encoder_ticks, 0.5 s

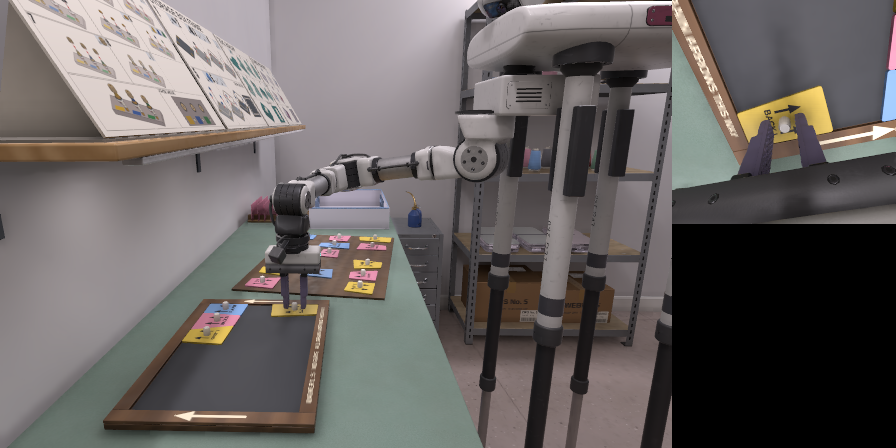R joints 34 81 -94 111 80 -90 -12, 667 174 33, 0 -1 -100, 100 -1 0, 26. Torso joints 643. Base. Camera 553 1024 410, 3 -97 -23, -100 -3 -1
2432,2971,979,3310,2959,1024,1913,26,643,0,0,2048

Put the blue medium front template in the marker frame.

2482,2989,1014,3329,2990,1001,1877,25,643,0,0,2048
